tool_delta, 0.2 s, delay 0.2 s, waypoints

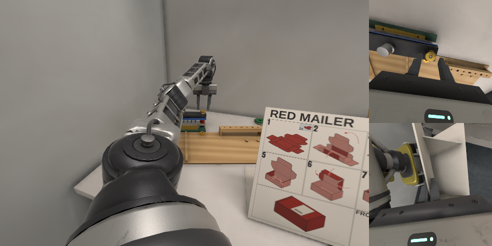R 224 231 -140, -54 81 20, 83 50 25, 3. L 97 271 661, 0 100 0, 100 0 -2, 40. Base. Head 74 29. Camera 405, 0 48 88, 100 0 0

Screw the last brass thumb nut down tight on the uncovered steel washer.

R500499499501499499497 L456497506500500472504 B500500500
